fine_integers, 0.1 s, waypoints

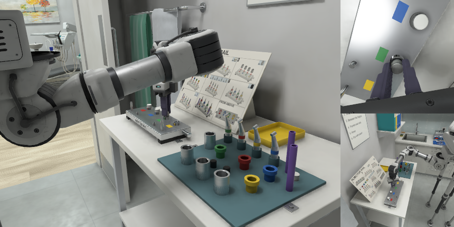R 717 231 57, 0 0 -100, 87 50 0, 19. Base. Camera 155 -544 370, 57 76 -32, 79 -61 -5
71719,23056,5704,-15687,-27186,46,1881,0,0,0

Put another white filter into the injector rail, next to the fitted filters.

71720,23056,5413,-15668,-27211,80,1403,-41,-37,-4
